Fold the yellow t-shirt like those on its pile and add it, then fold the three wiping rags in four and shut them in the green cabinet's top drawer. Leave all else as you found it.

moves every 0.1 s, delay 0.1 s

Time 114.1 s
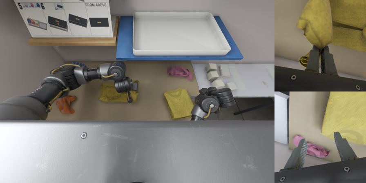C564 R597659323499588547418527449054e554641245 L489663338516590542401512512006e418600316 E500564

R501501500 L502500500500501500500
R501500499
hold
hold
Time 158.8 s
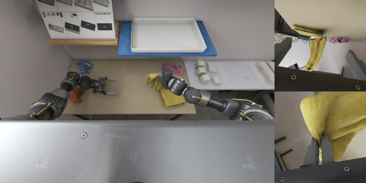C564 R538651358476558578513582444007e618613278 L455682348588547510489500599110e397619289 E500564

R520496506504502499500
R521496506504502499500
R520497506504502499500
R519497507504501499500
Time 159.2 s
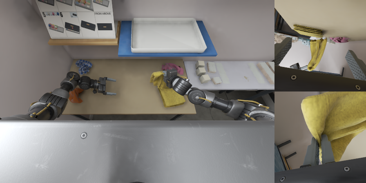C564 R545649360479554581513584447007e622611276 L456682348588547510489500599110e397619289 E500564

R517499508503501500500
R517500508503500501500
R517500508
R517500507502500500500
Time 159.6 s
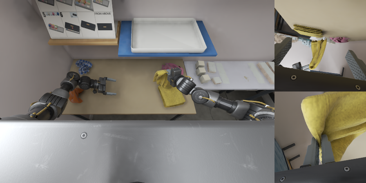C564 R552649363479551584512586451007e625609274 L456682348588547510489500599110e397619289 E500564

R517500507502501500500
R516500507503500500500
R517500508503500501500
R517500508
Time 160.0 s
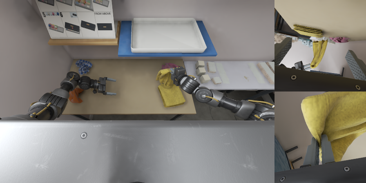C564 R558649366479548585512587453007e628607273 L456682348588547510489500599110e397619289 E500564

R517500508502501501500
R516499508503500500500e507492500
R516500508503500500500
R510502509
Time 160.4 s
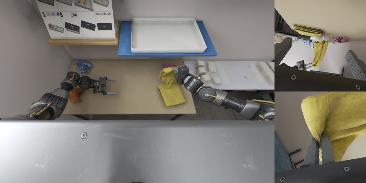C564 R565649370479545587511589456007e632603272 L456682348588547510489500599110e397619289 E500564

R502505510
R497506511
R496506512501500500500
R497506512
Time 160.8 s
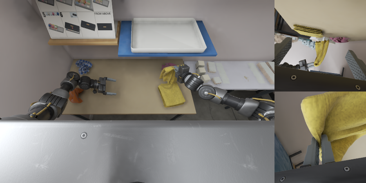C564 R565651374479545587511589457007e630604274 L456682348588547510489500599110e397619289 E500564

R497506512
R497505511501500501500
R498506511
R497506511
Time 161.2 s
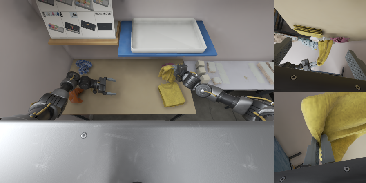C564 R564654378479544587510590457007e627606276 L456682348588547510489500599110e397619289 E500564

R496506512
R498506509
R499507507
R499507504
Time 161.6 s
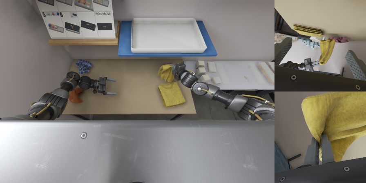C564 R564656382479544587510590457007e624607278 L456682348588547510489500599110e397619289 E500564

R499508504
R499508503
R499508504
R499507504
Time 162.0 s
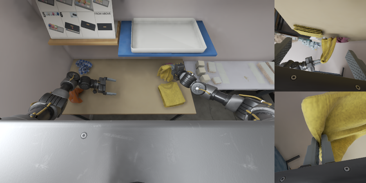C564 R563659383479544587510590457007e622609280 L456682348588547510489500599110e397619289 E500564

R499507504
hold
hold
R500500500
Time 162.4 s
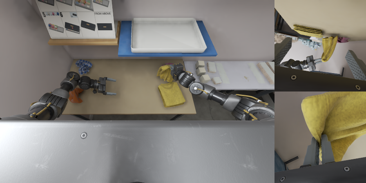C564 R563661385479544587510590457007e620610280 L456682348588547510489500599110e397619289 E500564

hold
hold
hold
hold
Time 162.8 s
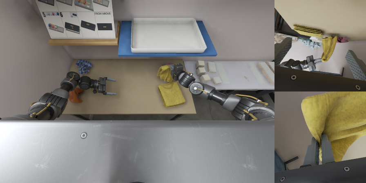C564 R563661385479544587510590457007e620610280 L456682348588547510489500599110e397619289 E500564

hold
hold
hold
hold
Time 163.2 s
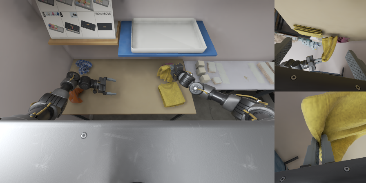C564 R563661385479544587510590457007e620610280 L456682348588547510489500599110e397619289 E500564

hold
hold
hold
hold
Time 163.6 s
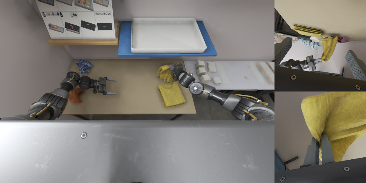C564 R563661385479544587510590457007e620610280 L456682348588547510489500599110e397619289 E500564

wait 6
R500503499
R500506498
R500509497
R500508498
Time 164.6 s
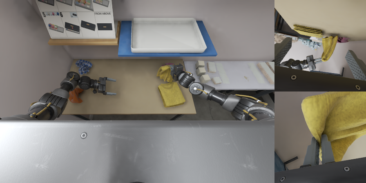C564 R563662384479544587510590457007e620611280 L456682348588547510489500599110e397619289 E500564

R501508498
R501508497
R502508493
R502507489
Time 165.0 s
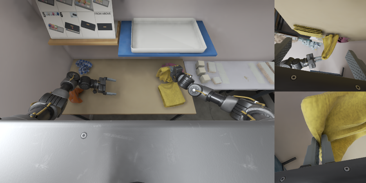C564 R563666383479544587510590457007e619612279 L456682348588547510489500599110e397619289 E500564

R503507486
R504506485
R504507485
R504507486
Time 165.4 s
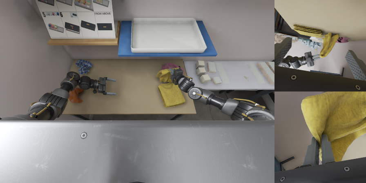C564 R564668379479544587510590457007e620613276 L456682348588547510489500599110e397619289 E500564

R503507486
R503507486
R503506485
R504506486
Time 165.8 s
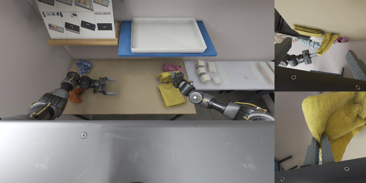C564 R565671374479544587510590457007e621614272 L456682348588547510489500599110e397619289 E500564

R504508485
R504509486
R503510485e502501493
R503509485
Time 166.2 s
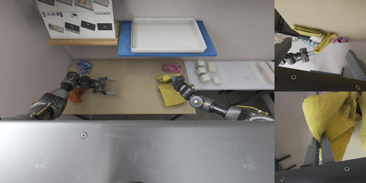C564 R567674368479544587510590457007e622614269 L456682348588547510489500599110e397619289 E500564

R503509485
R503509485
R504510485
R504510485
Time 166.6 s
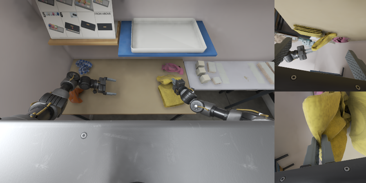C564 R568678363479544587510590457007e623615266 L456682348588547510489500599110e397619289 E500564

R504510484
R503509485
R503509485
R503510485
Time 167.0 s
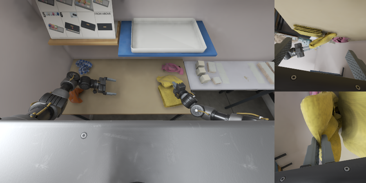C564 R570682356479544587510590457007e624616261 L456682348588547510489500599110e397619289 E500564

R504509485
R504510484
R504509485
R503509485
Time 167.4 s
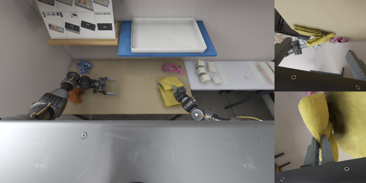C564 R571685351479544587510590457007e624617258 L456682348588547510489500599110e397619289 E500564

R503508486
R503507487
R503507487
R503508487
